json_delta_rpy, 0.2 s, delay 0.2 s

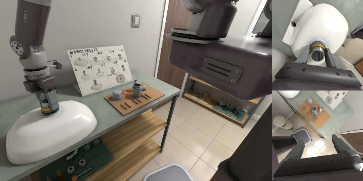R 318 -140 418, 26 35 -90, 94 -31 15, 94. L 316 588 142, 0 0 -100, -73 -68 0, 52. Camera -181 443 458, 78 -37 -50, -39 -92 6

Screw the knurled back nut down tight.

{"right": {"position": {"x": -0.4, "y": 0.1, "z": 0.1}}, "left": {"position": {"x": -1.0, "y": 0.5, "z": -0.2}, "rotation": {"roll": -0.1, "pitch": 0.3, "yaw": -24.0}, "grip": 0.47}}
